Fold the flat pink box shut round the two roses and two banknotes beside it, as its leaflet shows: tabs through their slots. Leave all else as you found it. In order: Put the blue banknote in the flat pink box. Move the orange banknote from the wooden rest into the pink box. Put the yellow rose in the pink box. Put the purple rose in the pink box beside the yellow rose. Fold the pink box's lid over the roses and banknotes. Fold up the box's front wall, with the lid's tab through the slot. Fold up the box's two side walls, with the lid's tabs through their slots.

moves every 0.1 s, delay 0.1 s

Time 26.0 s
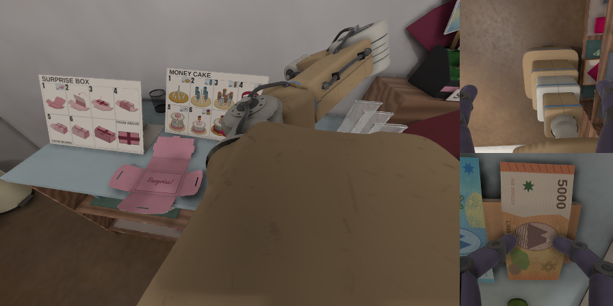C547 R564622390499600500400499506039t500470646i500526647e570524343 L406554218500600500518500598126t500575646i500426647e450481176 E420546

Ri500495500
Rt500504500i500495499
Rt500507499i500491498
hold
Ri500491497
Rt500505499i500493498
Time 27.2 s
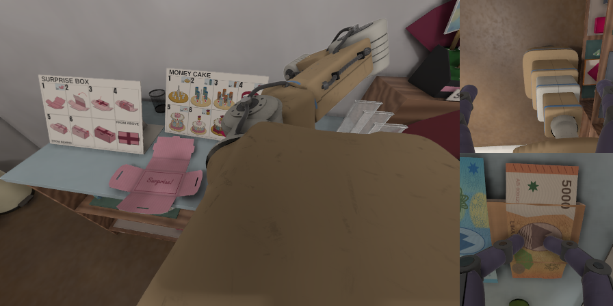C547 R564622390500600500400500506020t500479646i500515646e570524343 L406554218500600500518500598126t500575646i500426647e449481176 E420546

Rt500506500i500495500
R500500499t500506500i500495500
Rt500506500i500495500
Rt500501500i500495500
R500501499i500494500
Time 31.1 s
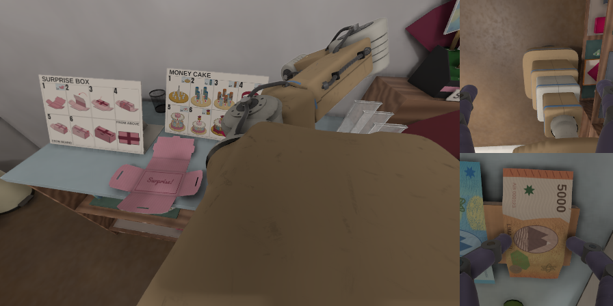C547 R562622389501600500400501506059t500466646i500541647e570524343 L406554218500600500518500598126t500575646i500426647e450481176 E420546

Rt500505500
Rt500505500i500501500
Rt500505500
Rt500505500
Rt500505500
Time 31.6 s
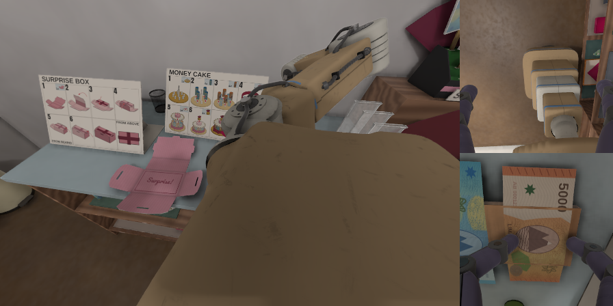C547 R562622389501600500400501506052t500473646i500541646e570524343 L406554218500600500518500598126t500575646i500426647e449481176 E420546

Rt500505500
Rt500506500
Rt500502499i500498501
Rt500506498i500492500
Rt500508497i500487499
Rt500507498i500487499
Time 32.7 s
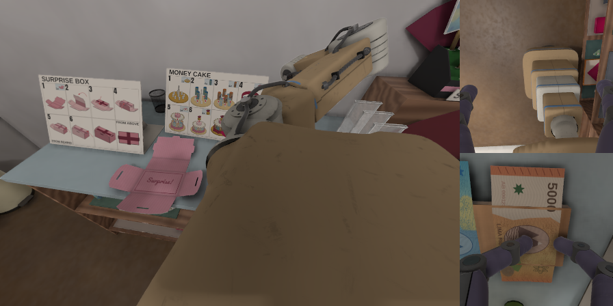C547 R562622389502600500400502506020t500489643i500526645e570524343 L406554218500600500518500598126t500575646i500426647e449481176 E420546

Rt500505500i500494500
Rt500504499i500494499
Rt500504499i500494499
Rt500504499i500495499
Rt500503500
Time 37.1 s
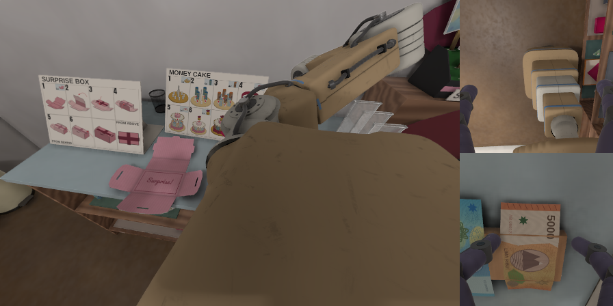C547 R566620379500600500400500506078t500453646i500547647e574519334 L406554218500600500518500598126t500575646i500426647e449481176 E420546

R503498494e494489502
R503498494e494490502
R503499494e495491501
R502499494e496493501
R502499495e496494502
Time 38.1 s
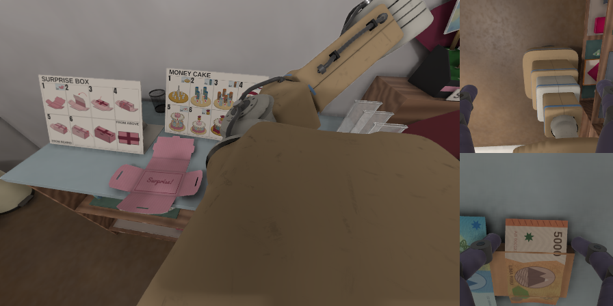C547 R568624376500600500400500506078t500453646i500547647e569512336 L406554218500600500518500598126t500575646i500426647e449481176 E420546

R501501499
hold
hold
Rt500506500i500495500
hold
Ri500495500
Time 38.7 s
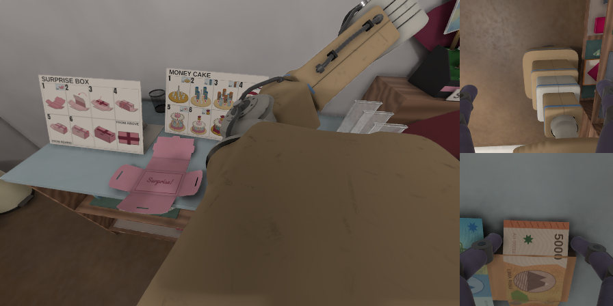C547 R568625376500600500400500506073t500456646i500545647e569512337 L406554218500600500518500598126t500575646i500426647e449481176 E420546

Rt500505500i500495500
Ri500495500
Rt500505500i500495500
Rt500505500i500495500
Rt500505500i500495500
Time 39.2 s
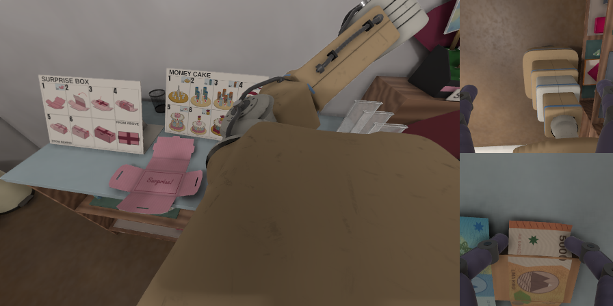C547 R568625376500600500400500506060t500462646i500538647e569512337 L406554218500600500518500598126t500575646i500426647e449481176 E420546

Rt500505500i500495500
Rt500505500i500495500
Rt500505500i500495500
Rt500505500i500495500
Rt500506500i500494500
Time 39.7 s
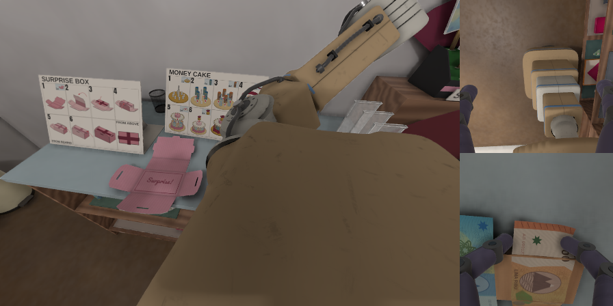C547 R568625376500600500400500506052t500466646i500535647e569512337 L406554218500600500518500598126t500575646i500426647e449481176 E420546

hold
Rt500501499
Ri500494499
Ri500494499
Ri500493499
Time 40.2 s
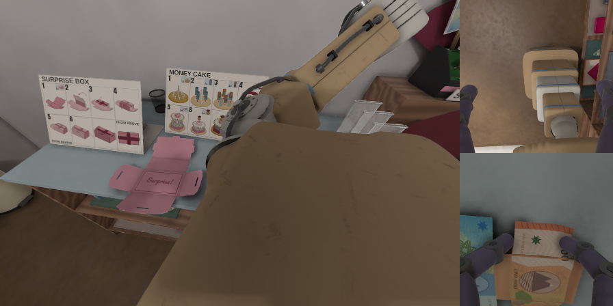C547 R568625376500600500400500506050t500467646i500533647e569512337 L406554218500600500518500598126t500575646i500426647e449481176 E420546

Rt500501500
Rt500501500
Rt500501500
Rt500501500i500494500
hold
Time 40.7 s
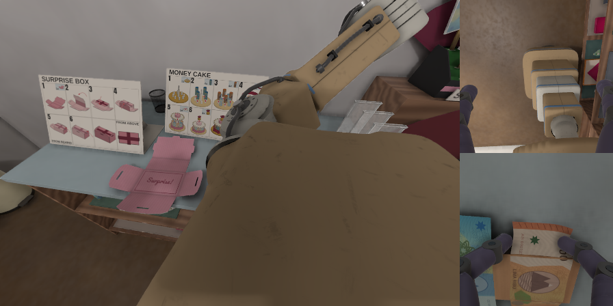C547 R568625376500600500400500506049t500465646i500531647e569512337 L406554218500600500518500598126t500575646i500426647e449481176 E420546

Rt500504500i500495499
Rt500508499i500489497
Rt500512497i500483495
Rt500512497i500483495
Rt500511498i500484496
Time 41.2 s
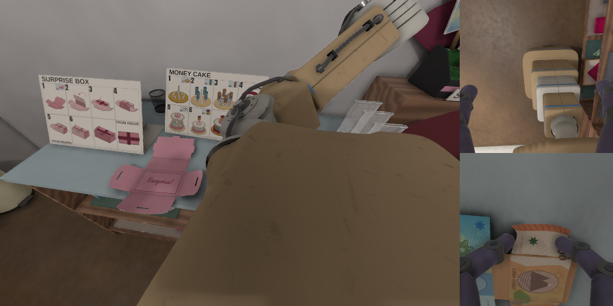C547 R568625376500600501400500506042t500469646i500527646e569512337 L406554218500600500518500598126t500575646i500426647e449481176 E420546

Rt500510498i500486496
Rt500509498i500487497
Rt500507499i500490498
Rt500506500i500493499
Rt500505499i500494499
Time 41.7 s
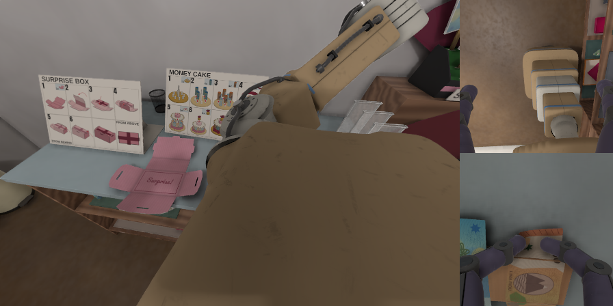C547 R568625376500600500400500506013t500481644i500511642e569512337 L406554218500600500518500598126t500575646i500426647e449481176 E420546

R500499499t500506499i500494499
Rt500499502i500505504
Rt500499503i500505505
R501499499t500500503i500503504
Rt500503501i500498501
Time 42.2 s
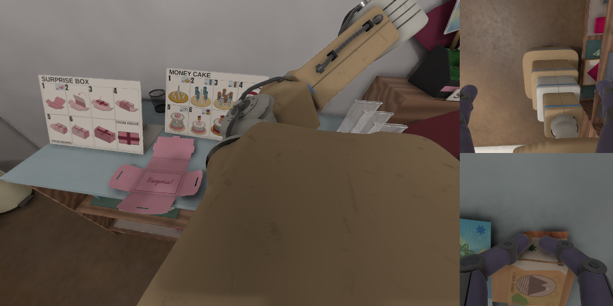C547 R567625376500600500400500506011t500484646i500511646e569512337 L406554218500600500518500598126t500575646i500426647e449481176 E420546

Rt500505500i500496500
Rt500506500i500495500
Rt500505500i500496500
Rt500505500i500495500
Rt500506500i500495500
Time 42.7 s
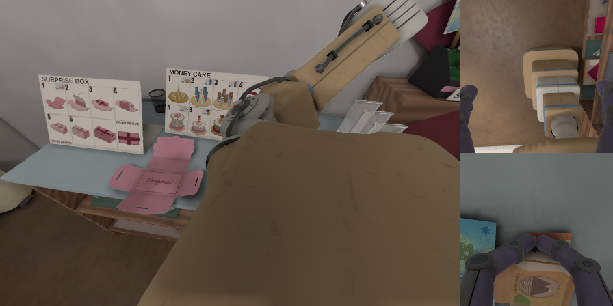C547 R568625376500600500400500506000t500490647i500507647e569512337 L406554218500600500518500598126t500575646i500426647e449481176 E420546

Rt500507499i500494499
Rt500504498i500496498
Rt500509496i500488495
R500498499t500512494i500483492
R500494499t500514494i500481491
R500491499e495492501
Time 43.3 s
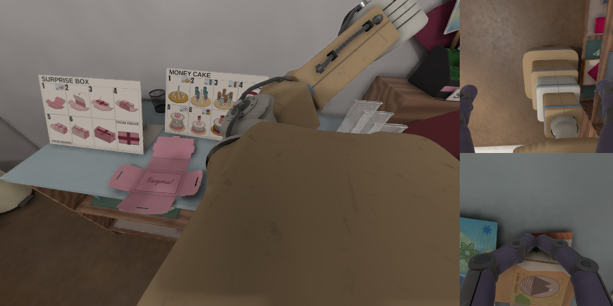C547 R568625376500600500400500506000t500491647i500506648e569512337 L406554218500600500518500598126t500575646i500426647e449481176 E420546

R501489499e493489502
R501488499e493489501
R501488499e493490500
R501489498e493491500
Re496494501
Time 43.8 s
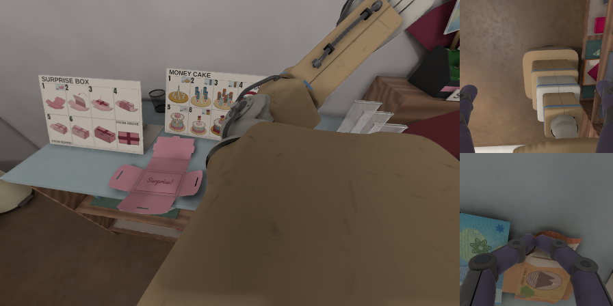C547 R568620376500600500400500506000t500491648i500506648e566507337 L406554218500600500518500598126t500575646i500426647e449481176 E420546

hold
R501498499
hold
hold
hold
R498502498
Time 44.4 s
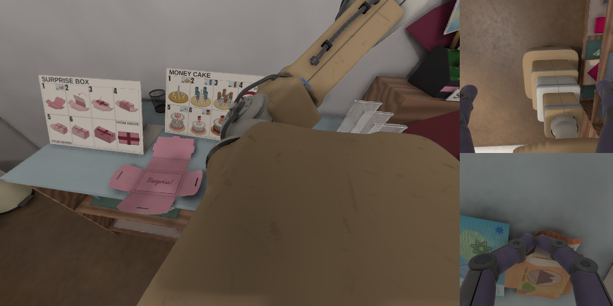C547 R568619376500600500400500506000t500491648i500506648e565505337 L406554218500600500518500598126t500575646i500426647e449481176 E420546

R495506496e497503505
R494508495e495502507
R495508495e495502508
R495506496t500505496i500492495e496501507
R496504496t500490499i500510499e496501506
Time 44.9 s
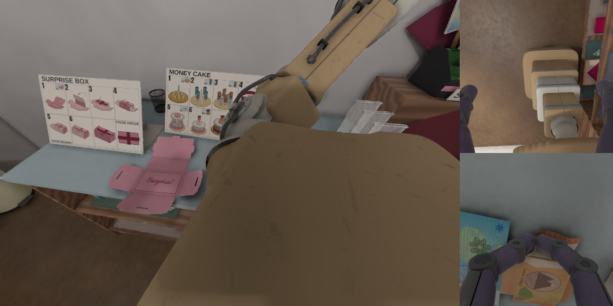C547 R565622374500600500400500506000t500491648i500506648e564506339 L406554218500600500518500598126t500575646i500426647e449481176 E420546

Rt500480499i500523500e495499505
Rt500478499i500526500
R501498499t500487499i500517500
R501498499t500496500
hold
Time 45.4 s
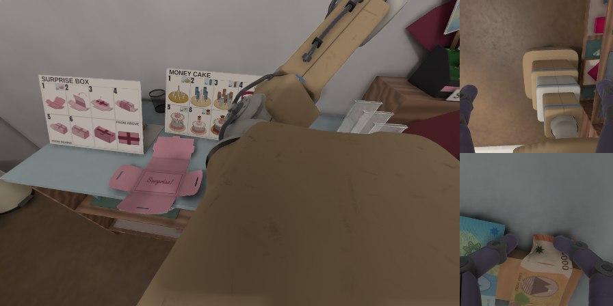C547 R564623373500600500400500506042t500470646i500528647e562506341 L406554218500600500518500598126t500575646i500426647e449481176 E420546

R501497499
R501495499
R501492499e495494501
R500485499e490487500
R502477500e485481498
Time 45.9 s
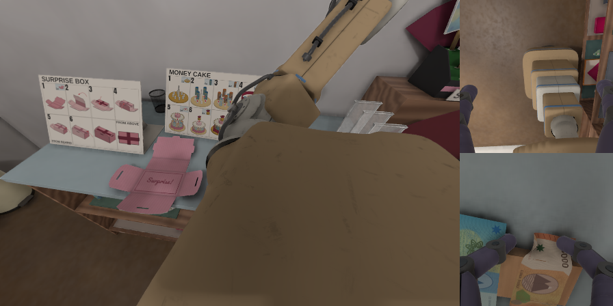C547 R564622374500600501400500506044t500470646i500530647e561504341 L406554218500600500518500598126t500575646i500426647e449481176 E420546

R509477503500501500500e486484499
R518480508500502500500e489491502
R526489513500503501500e497503506
R532497516500503501500
R534500517500504500500
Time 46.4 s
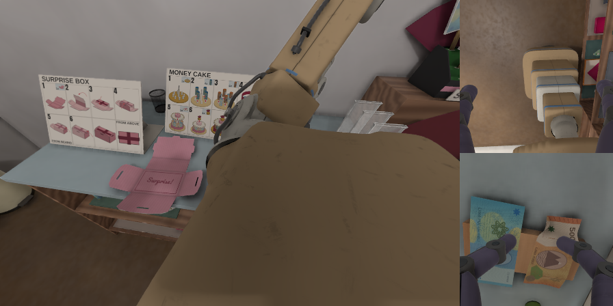C547 R571613377500600500400500509044t500470646i500530647e556498341 L406554218500600500518500598126t500575646i500426647e450481176 E420546

R533500517500504500500
R528500514500503500500
R523500511500502500500
R513499506
R505499501501501499500
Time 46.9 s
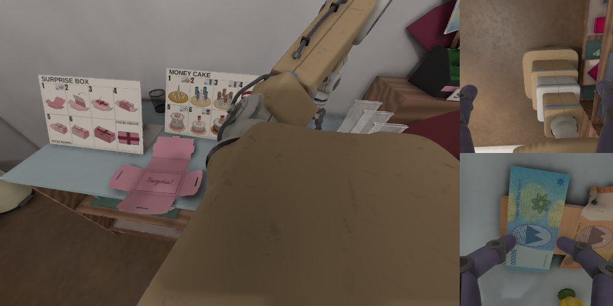C547 R586613385499600500401499515044t500470646i500530647e560507345 L406554218500600500518500598126t500575646i500426647e449481175 E420546

hold
hold
R500500499
R499507498500503500500
R497514497500506500500
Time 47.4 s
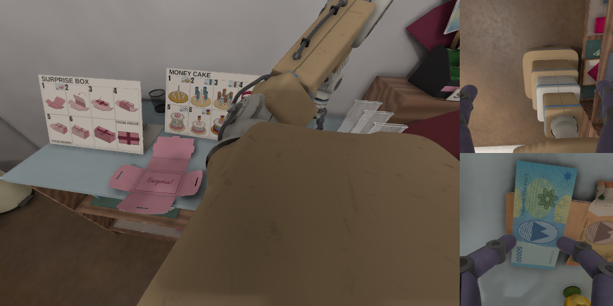C547 R587614386500600500401500515044t500470646i500530647e560508345 L406554218500600500518500598126t500575646i500426647e449481176 E420546

R497517497500506500500
R498516497500504500500
R500510498
R500504499
R500501499
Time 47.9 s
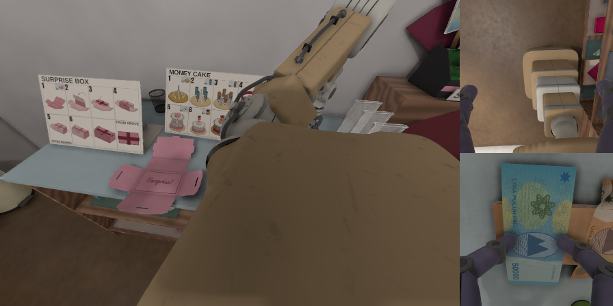C547 R586621385500600500403500523044t500470646i500530646e562513346 L406554218500600500518500598126t500575646i500426647e449481175 E420546

hold
hold
hold
hold
Rt500505500i500496501
hold
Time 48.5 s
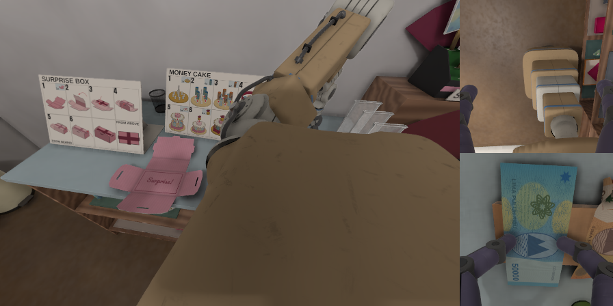C547 R586622386500600500403500523044t500470646i500530646e562513347 L406554218500600500518500598126t500575646i500426647e449481176 E420546

Rt500505500
Rt500505500i500495500
Rt500505500i500495500
Rt500506500i500495500
Rt500505500i500495500
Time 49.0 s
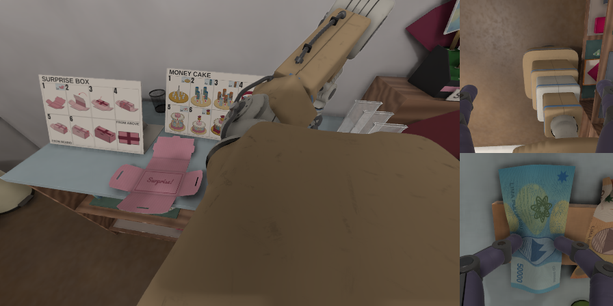C547 R586621386500600500403500523033t500477646i500526647e562513347 L406554218500600500518500598126t500575646i500426647e449481176 E420546

Rt500505500i500495500
Rt500505500i500495500
R500500499t500505500i500501500
Rt500505500
R500501499t500505500i500502500
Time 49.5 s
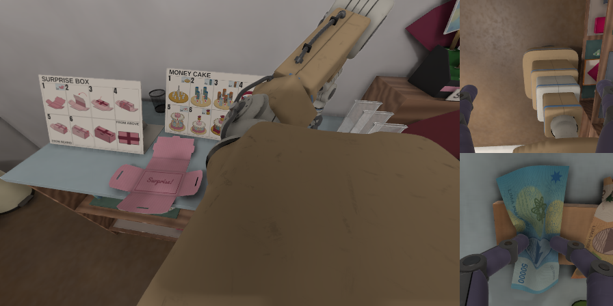C547 R586621386500600500403500523022t500484646i500523647e562513347 L406554218500600500518500598126t500575646i500426647e449481176 E420546

Rt500505500
Rt500505500
Rt500505500
Rt500505500
Rt500504500
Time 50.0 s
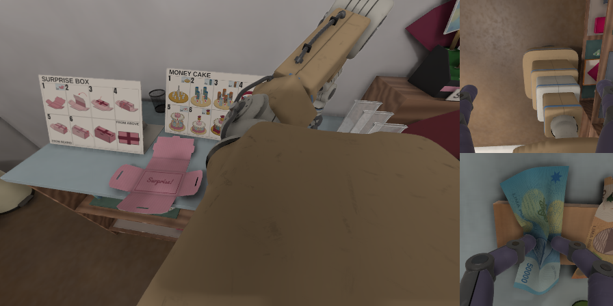C547 R586621386500600500403500523015t500492646i500524646e562513347 L406554218500600500518500598126t500575646i500426647e449481176 E420546

Rt500504500
Rt500504500
R500501499t500504501
Rt500501499i500495499
Rt500504498i500490498
hold
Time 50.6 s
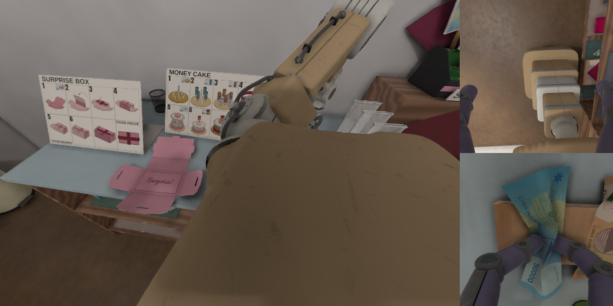C547 R586622386500600500403500523009t500499646i500524646e562513347 L406554218500600500518500598126t500575646i500426647e449481176 E420546

hold
R501500498
Rt500502499i500495499
hold
R501497499t500505498i500492498 L501500498500494500500t500488500i500512500
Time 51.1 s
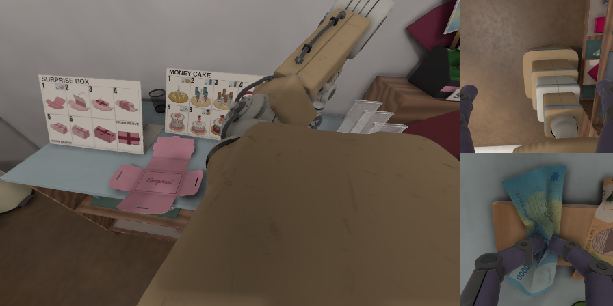C547 R586622386500600500403500523000t500500644i500518645e562513346 L406554218500600500518500598126t500575646i500426647e449481176 E420546

R501492499i500491497 L502501498501484500500
R500485499t500506497i500491497 L503503498501476500500t500489500i500511500
R500479498 L503504497501472500500t500493499i500510499
R499472498 L502504497502470500500t500494500i500511500
R498465498 L503504497502470500500t500495500i500511500
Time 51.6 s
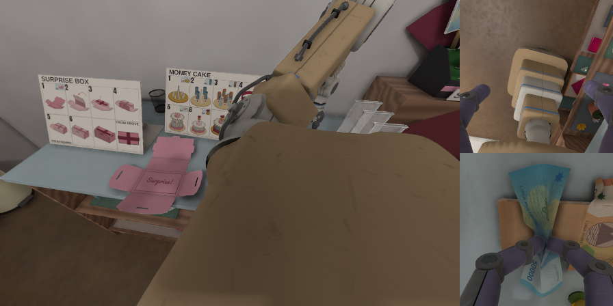C547 R586616385500600500403500523000t500501644i500517645e561509345 L407555218500600501482499598100t500559646i500443647e447482173 E420546

R490460496497498503500 L503504497501469500500t500494500i500512500
R479460494491495508500 L503504497501470500500t500493500i500512500
R467461492485492512500 L503504498501470500500t500492500i500512500
R460462492482490513500 L503504498501471500500t500492500i500511500e495503494
R456463495483489513500 L503504498501471500500t500492500i500505500e498501495
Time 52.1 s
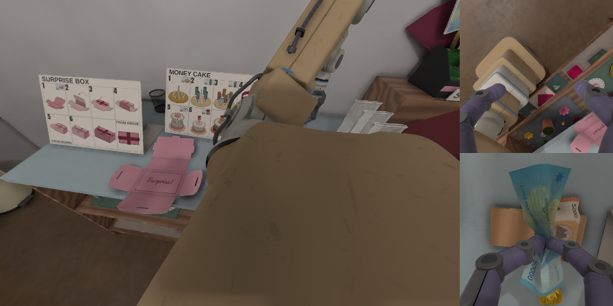C547 R575596383490598485402492516000t500501644i500517645e553499344 L408558217498600503433496574072t500549646i500460647e442485169 E420546

R456462498486489512500 L503504498502470500500t500492500i500504500e497502494
R457463502490489511500 L503504498502470500500t500492500e496503495
R456463506492489510500 L503504497502469500500t500500499i500503500e498501496
R456466510494489509500 L503504497501469500500t500497500i500508499e498501497
R455470512496488508500 L503503497501469500500i500502500e496503498
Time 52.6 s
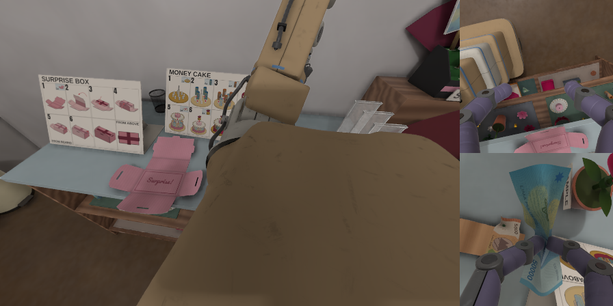C547 R551577383479590462403477499000t500501644i500517645e541495349 L409561217496600505404495528058t500540646i500466647e441486165 E420546

R454474513498488507500 L503504498501470500500t500493500i500506499e498502498
R452477512500488507500 L503504498502470500500t500497500i500496500e500500499
R452482511501488507500 L503504497502470500500
R449486510501487506500 L503503497502469500500
R448491508502486506500 L503504498501469500500e500500502
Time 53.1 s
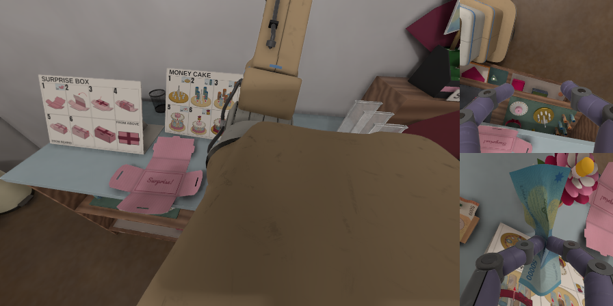C547 R526565390479587456409466478000t500501644i500517645e530493351 L410563216493600504404495474052t500535646i500467646e440487163 E420546

R448496505502487505500 L503504498501470500500e502499503
R450500502503487505500 L504504498501470500500e499502502
R449504499503487504500 L504504498502470500500e496504501
R450507495503487503500 L503503497502471500500e500500502
R450511490502487503500 L503503497502473500500
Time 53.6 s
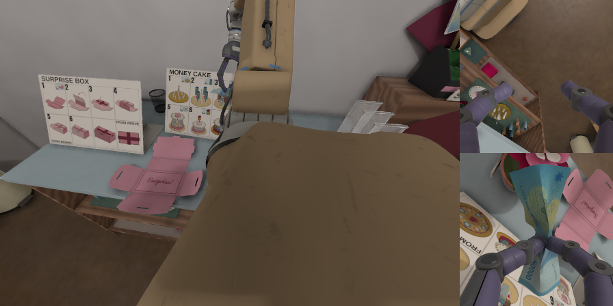C547 R499565392484588454419462455000t500501644i500517645e520493354 L411566215492600502431496428053t500535646i500466646e439488163 E420546

R452514487502488502500 L503502498501480500500
R455517484502488501500 L502501499500490500500
R457519480503488501500 L501499499500497500500
R460520476503488500500
R462521472503487499500
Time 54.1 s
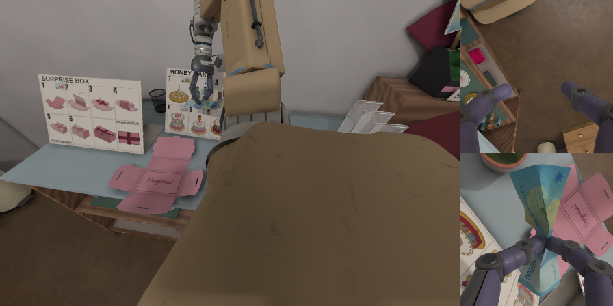C547 R475574384495589454432463436000t500501644i500517645e507494354 L412567215491600501450497413053t500535646i500466646e439488163 E420546

R464523469504487499500
R466525466505486499500
R467526461506485499500
R468527456508484500500e470498485
R470527454511484501500e475500487
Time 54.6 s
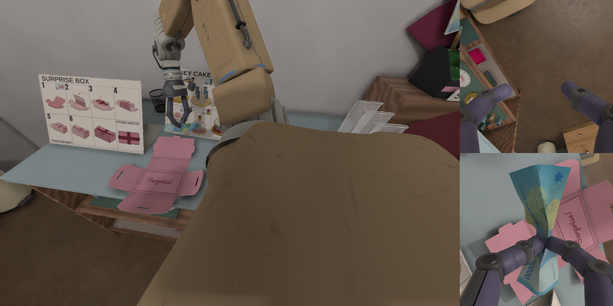C547 R457588366509592463451471418000t500501644i500517645e492493350 L412567215491600501450497413053t500535646i500466646e439488163 E420546

R471526453513483502500e481503492
R472525451514483504500e482507496
R473521453513484507500e483508497
R473518455513485510500e484509497
R476514461512488511500e485510498
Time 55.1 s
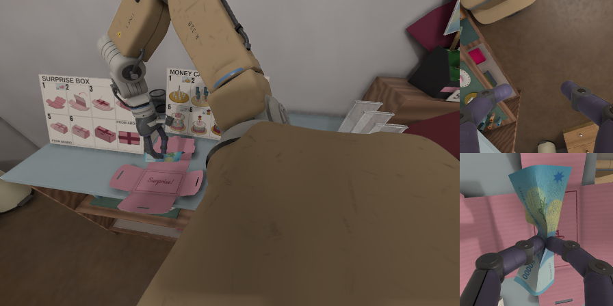C547 R442602343510599488479490403000t500501644i500517645e481495345 L412567215491600501450497413053t500535646i500466646e439488163 E420546

R482509470509492510500e487510499
R490504483505495506500e491507500
R496501492
hold
hold
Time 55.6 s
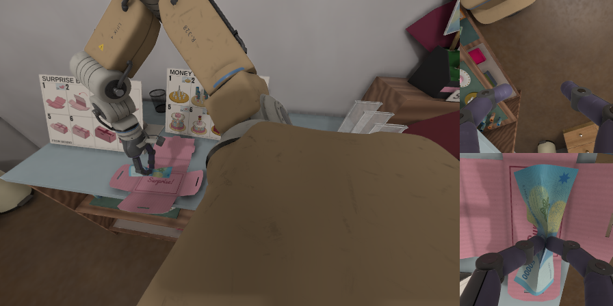C547 R435607333500600500491500400000t500501644i500517645e476499344 L412567216491600501450497413053t500535646i500466646e439488163 E420546

hold
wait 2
L502499497
L502498497
hold
hold
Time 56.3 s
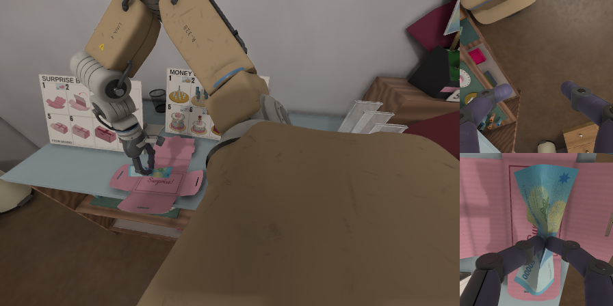C547 R435607333500600500491500400000t500501644i500517645e476499344 L412567215491600502450497413053t500535646i500466646e439488163 E420546

hold
R501507499e496509505
R501515498e493518509
R501520499e492522511
R502521499e492523510
R502522498e492524510
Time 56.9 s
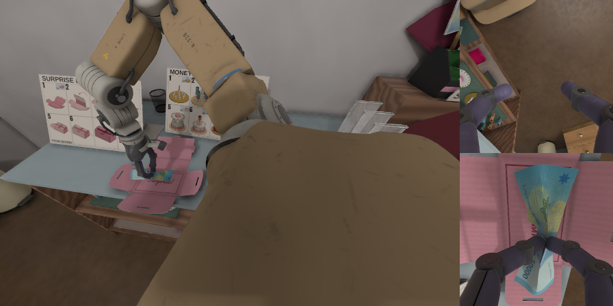C547 R435612333500600500491500400000t500501644i500517645e474504348 L412567215491600502450497413053t500535646i500466646e439488163 E420546

R501521498e492523508
R501519499
R501515499
R501510499500500501500t500499499i500494498
R501505498t500487501i500500501
